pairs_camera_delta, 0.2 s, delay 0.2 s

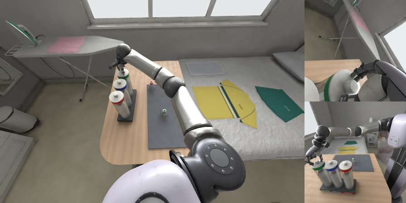R -200 -200 666, 0 54 84, -57 -69 44, 38, tips 13 14 105, 20 65 105, 5 64 105, -8 34 55. Base. Head -21 57. Camera 734, 0 -54 -84

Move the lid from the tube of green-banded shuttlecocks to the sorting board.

position x=+0 y=+0 z=+0 grip=-16 thumb thumb_x=+0 thumb_y=+8 thumb_z=+0 index index_x=+0 index_y=-9 index_z=+0 middle middle_x=+0 middle_y=-8 middle_z=+0 ring ring_x=+0 ring_y=+0 ring_z=+0 | base forward=+0 left=+0 turn_left=+0.0
